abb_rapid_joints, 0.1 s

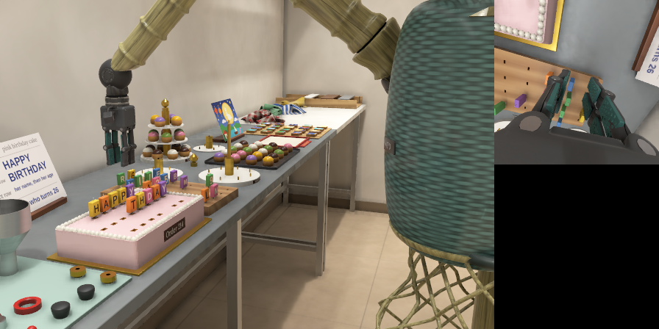R joints 132 8 -13 87 6 -45 97, 819 -416 135, 0 0 -100, 90 -44 0, 34. Torso joints 655. Base. Camera 542 972 447, -5 -97 -23, -100 6 0
MoveAbsJ [132.3,8.0,-12.8,87.5,5.8,-44.6,97.2], vmax, fine, tool0;
g_MoveTo 34.4;
Set_torso [654.6];
Set_base [0.0,0.0,0.0];

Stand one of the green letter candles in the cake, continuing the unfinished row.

MoveAbsJ [130.0,11.1,-14.3,82.9,5.5,-46.3,94.7], vmax, fine, tool0;
Set_base [0.2,0.0,0.0];
